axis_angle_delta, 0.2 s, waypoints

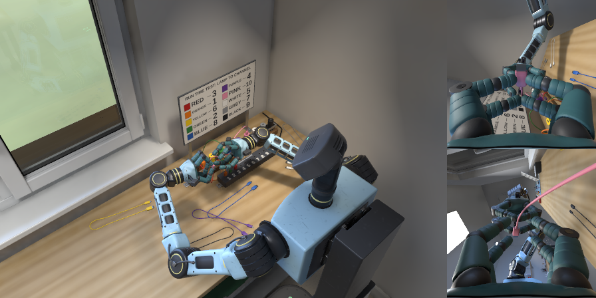R 506 15 251, 1 100 4, -17 4 -99, 31, tips 18 -23 131, 19 24 131, -19 24 131, -19 -23 131. L 494 50 265, -22 -98 -3, -26 9 -96, 10, tips 19 13 108, 19 -14 109, -19 -6 109, -19 6 109. Base. Camera -286 624 1294, 56 -44 -70, -64 -77 -2

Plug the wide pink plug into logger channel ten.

right position: 0.2 0.7 0.0; rotation: 0.00 -0.01 -1.00 0.4; gripper: 3.1; thumb: 0.0 -0.1 0.0; index: 0.0 0.0 0.0; middle: 0.0 0.0 0.0
left position: -0.6 0.4 -0.9; rotation: -0.57 -0.74 -0.36 6.9; gripper: 0.0; thumb: 0.0 -0.2 0.0; index: 0.0 0.3 -0.2; middle: 0.0 0.3 -0.2; ring: 0.0 -0.3 -0.2
base: 0.0 0.0 0.0
